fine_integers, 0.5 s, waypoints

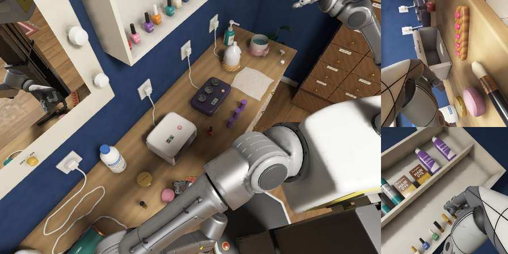R 627 -77 1389, 12 99 -3, 96 -11 24, 104, tips 9 -10 133, 25 112 135, 7 113 135, -11 113 131. L 143 448 877, 25 82 -51, -95 31 3, 45, tips 12 -8 135, 16 -93 137, 6 -47 79, -11 -44 70. Camera -83 411 1788, 50 -9 -86, -18 -98 -1
62659,-7669,138853,-12056,-13629,-14609,10370,876,-995,13308,2490,11223,13493,653,11267,13535,-1139,11306,13135,14274,44769,87677,-12823,17971,7648,4524,1157,-839,13500,1616,-9251,13657,646,-4714,7876,-1063,-4399,7016

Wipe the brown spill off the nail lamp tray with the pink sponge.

62661,-7654,138851,-12045,-13626,-14627,10370,876,-993,13308,2491,11221,13493,655,11266,13535,-1140,11305,13136,14697,46148,82057,-12353,17311,8115,5594,1057,-138,13400,1616,-10051,13557,644,-4710,7961,-1063,-4299,7116
